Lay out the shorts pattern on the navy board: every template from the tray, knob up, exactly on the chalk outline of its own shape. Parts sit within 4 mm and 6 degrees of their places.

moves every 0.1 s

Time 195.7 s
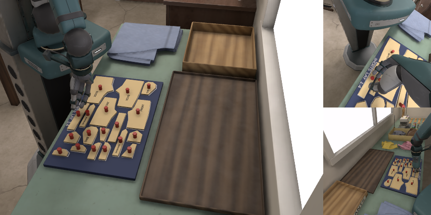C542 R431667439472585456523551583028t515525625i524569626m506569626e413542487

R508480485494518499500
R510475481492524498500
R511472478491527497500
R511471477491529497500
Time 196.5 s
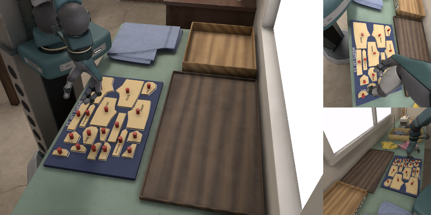C542 R438646423449580467571560537044t515517625i524577626m506577625e409540493

R503491493497509498500
R501495496498504499500
hold
R500500499500500500500
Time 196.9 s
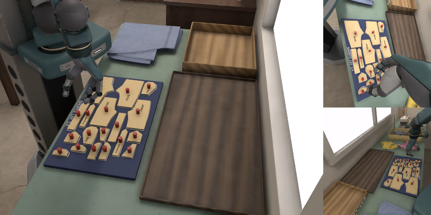C542 R439643421448580469575559529044t515517625i524577626m506577625e409540493

hold
R500500500
R500500500500501500500t500507500i500492499m500494500
R499502498499505499500t500513500i500486499m500488500
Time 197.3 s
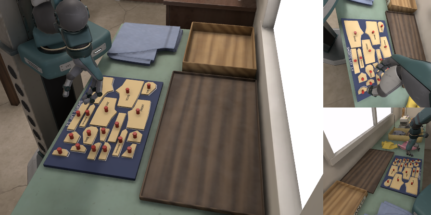C542 R439643421448580470575559528042t515518625i524575626m506575625e409540493

R497505495499510498500t500513500m500488500
R494509491498518497500t501503500i499499500m500499500
R492512487497526496500t501513497i499494499m500494498
R490515485496533494500t500503499i500499500m500498499
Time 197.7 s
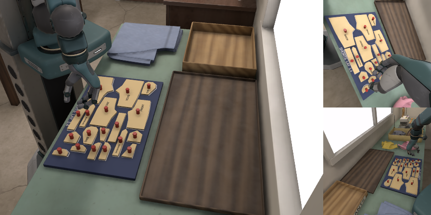C542 R437647418445581481582557506020t515530624i524565625m506566625e410541490

R489516483496536493500t501513496i499492498m500492498
R488517482496538492500t500497501i500500501m500499501
R487517481496538492500t500504499i500498500m500499500
R486517482496538491500t499493502i501503501m500503501
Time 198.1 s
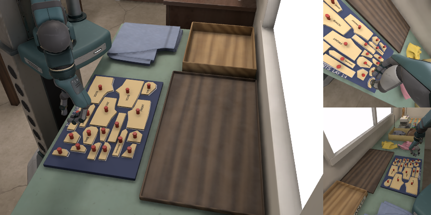C542 R432654412451587506578547458010t516536623i523561625m506561624e410542484

R486516482495538490500m500501501
R485516482495538490500
R485517483495537489500t500498501
R485517485496534489500
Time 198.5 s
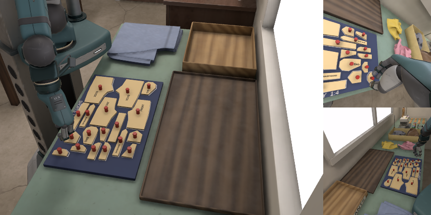C542 R427661405473594523549534419016t515531624i524563625m506563625e409543478

R486515487496531490500
R489511489496524492500
R492508492497517494500
R494505495498511496500
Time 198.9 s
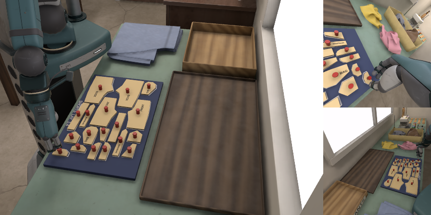C542 R424667400493597524519525405016t515531625i524563625m506563625e408545474

R496503498499506498500
hold
hold
hold
R503505500500499500500
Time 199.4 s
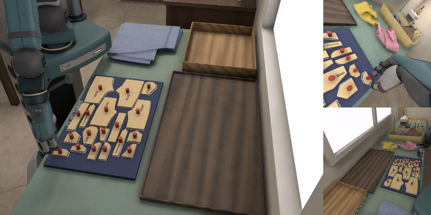C542 R423668400496597524515524404016t515531625i524563625m506563625e408545474

R506511501500498500500
R505515500
R502515500
R501512500
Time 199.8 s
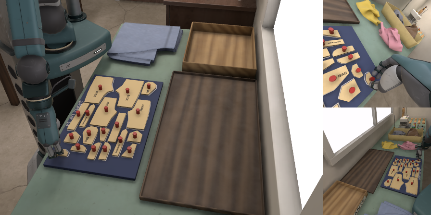C542 R424673400496597524516524404016t515531625i524563625m506563625e409547469

R501509501
hold
hold
hold
R500501500t500506500i500496500m500495500
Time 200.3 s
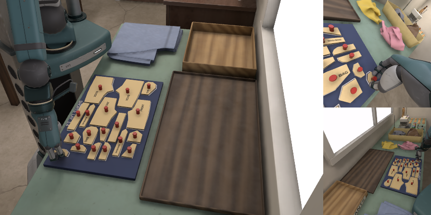C542 R425675400496597524516524404016t515531625i524563625m506563625e409548468

hold
Rt500506500i500496500m500495500
Rt500500499i500496500m500495500
Ri500496500m500500499
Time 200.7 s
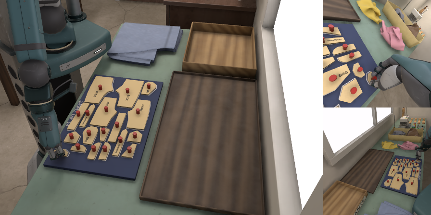C542 R425675400496597524516524404007t515535625i524558625m506558626e409548467

Rt500503499i499500500m500499499
hold
Ri500502500m500499500
hold
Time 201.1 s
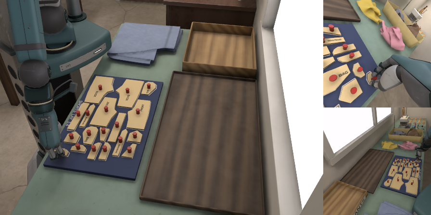C542 R425675400496597524516524404007t515535625i523558625m507558625e409548467

hold
R500497500
R500492500
R500483500i500499500
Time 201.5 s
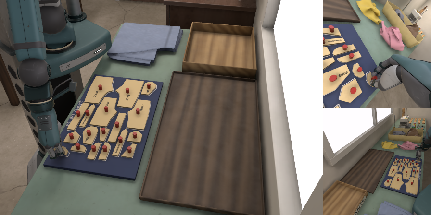C542 R425674400496597524516524404006t515536624i524559625m507557625e409547469

R500477500499500500500
R501482502494500499500
R501491503489501497500
R501497503490501498500
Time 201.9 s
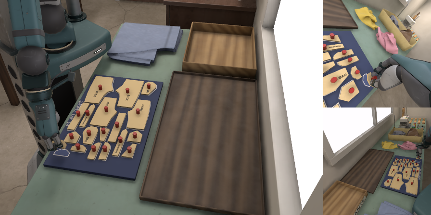C542 R425667400498599516516516403006t515537624i524558626m507557625e408544476

R501499502495500499500
R501500500498500499500
hold
hold
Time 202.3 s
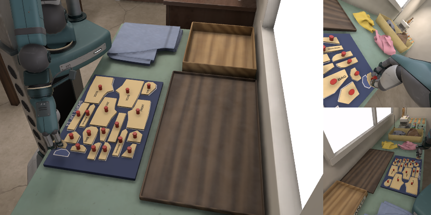C542 R425667400499599511516510402006t515537624i524558626m507557625e408543478

R500512501493498500500
R500522502486496500500
R500521503489496500500
R500514502
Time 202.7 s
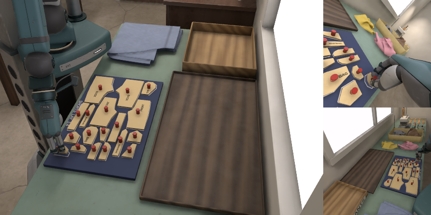C542 R425673401499600498520498402006t515537624i524558626m507557625e409545473

R500509500
R500505500500500500500t500501500
hold
Rt500499500i500501500m500501500
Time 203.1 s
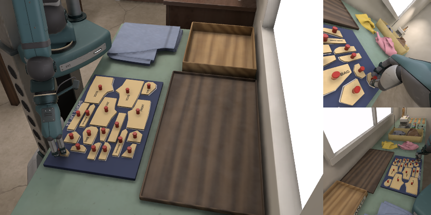C542 R425676401499600497520497402006t515536625i524558626m507557625e409546471

Rt500497500i500504500m500504500
Rt500494500i500506500m500506500
Rm500506500
Rm500503500
